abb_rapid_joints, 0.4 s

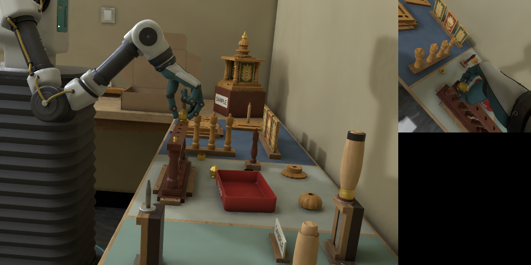R joints 23 14 117 25 -99 -7, 498 -252 931, 0 -1 -100, 95 32 -1, 20, tips 16 29 124, 24 65 125, 6 64 124, -9 40 59, -21 40 53. Torso joints 336. Base. Camera 568 -1233 1117, -2 97 -23, 100 4 7
MoveAbsJ [22.7,14.3,116.7,25.0,-99.4,-7.1], vmax, fine, tool0;
g_MoveTo 20.3;
Set_thumb [16.2,29.3,124.0];
Set_index [23.7,65.0,125.1];
Set_middle [5.8,64.1,124.3];
Set_ring [-9.5,40.0,58.6];
Set_little [-20.7,39.8,53.3];
Set_torso [335.9];
Set_base [0.0,0.0,0.0];

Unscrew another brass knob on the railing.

MoveAbsJ [31.8,24.1,102.5,61.2,-107.0,-43.4], vmax, fine, tool0;
g_MoveTo 5.3;
Set_thumb [15.0,45.3,119.2];
Set_index [22.6,57.2,123.0];
Set_middle [6.2,57.9,122.5];
Set_ring [-9.6,40.8,56.9];
Set_little [-21.0,40.8,51.5];
